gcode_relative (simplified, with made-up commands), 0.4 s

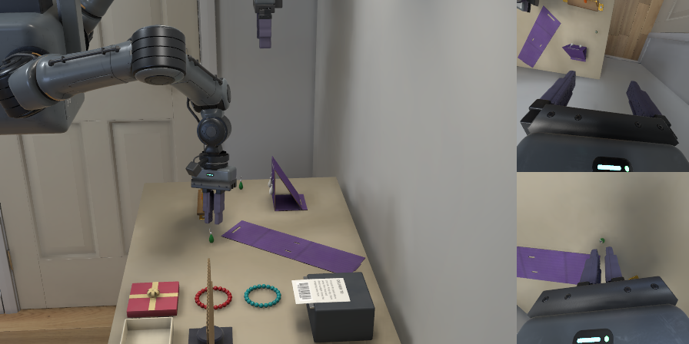R 422 -219 56, -4 -22 -97, -94 34 -4, 14. L 561 83 404, 0 0 -100, 0 100 0, 94. Base. Camera 453 -1582 798, 5 91 -42, 100 -6 -1

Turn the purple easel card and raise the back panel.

T1 G91 G1 X0.9 Y4.2 Z16.1
